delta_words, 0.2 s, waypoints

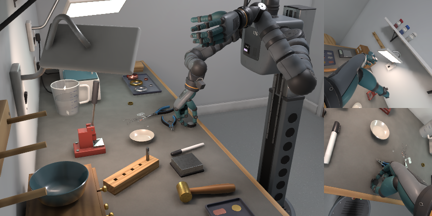R 111 596 1189, 35 94 2, -94 35 -6, 13, tips 14 26 125, 15 65 125, 6 44 75, -10 40 66, -22 39 59. L 96 177 981, -99 14 9, 7 -10 99, 96, tips 15 12 123, 21 -106 124, 4 -106 125, -13 -107 122, -28 -104 102. Camera 617, 0 41 91, 100 0 0

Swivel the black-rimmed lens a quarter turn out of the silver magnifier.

R right 1 down 6 away 1 tipaway 0 close 1t500501500i500501500m500500500r500500500l500500500 L right 0 tipaway 0
